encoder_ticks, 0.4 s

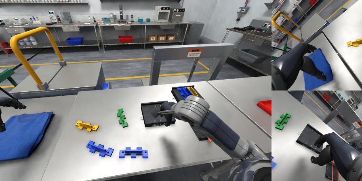R joints 58 56 -70 131 39 -105 50, 409 -199 168, 0 -1 -100, 100 -6 0, 41, tips 15 18 124, 24 74 125, 6 75 125, -10 40 66, -21 39 60. L joints 79 70 -50 87 68 -90 -7, 469 487 231, 0 0 -100, -100 0 0, 96, tips 15 12 123, 21 -106 124, 4 -106 125, -13 -107 122, -28 -104 102. Torso joints 599. Base. Camera 117 -10 620, 76 -10 -64, -13 -99 0
2708,2690,1249,3540,2489,856,2613,41,15,18,124,24,74,125,6,75,125,-10,40,66,-21,39,60,2948,2843,1483,3043,2817,1028,1972,96,15,12,123,21,-106,124,4,-106,125,-13,-107,122,-28,-104,102,599,0,0,2048

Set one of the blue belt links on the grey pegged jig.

2479,2810,1053,3568,2452,809,3023,32,15,23,124,24,70,125,6,71,125,-10,40,66,-21,39,60,2949,2842,1483,3043,2817,1029,1972,96,15,12,123,21,-106,124,4,-106,125,-13,-107,122,-28,-104,102,600,0,0,2048
